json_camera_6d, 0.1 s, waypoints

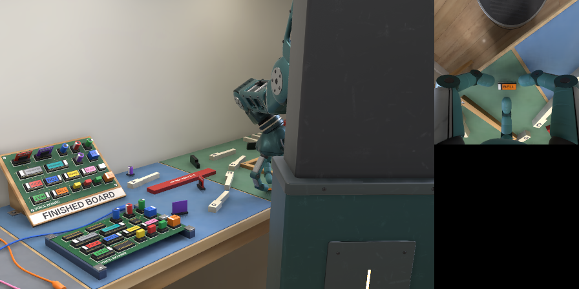R 141 110 1247, -2 96 28, -95 -11 30, 46, tips 0 -31 136, 27 16 137, -27 16 137. Base. Camera 469, 2 -96 -28
{"arm": {"position": [0.141, 0.110, 1.247], "rotation": [-0.318, 0.262, -0.911, -0.948, -0.111, 0.299], "gripper": 0.046, "thumb": [0.000, -0.031, 0.136], "index": [0.027, 0.016, 0.137], "middle": [-0.027, 0.016, 0.137]}, "base": [0.000, 0.000, 0.000]}

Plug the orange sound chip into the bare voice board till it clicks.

{"arm": {"position": [0.140, 0.122, 1.252], "rotation": [-0.306, 0.266, -0.914, -0.952, -0.107, 0.287], "gripper": 0.016, "thumb": [0.000, -0.016, 0.137], "index": [0.015, 0.009, 0.137], "middle": [-0.015, 0.009, 0.137]}, "base": [-0.001, 0.000, 0.000]}
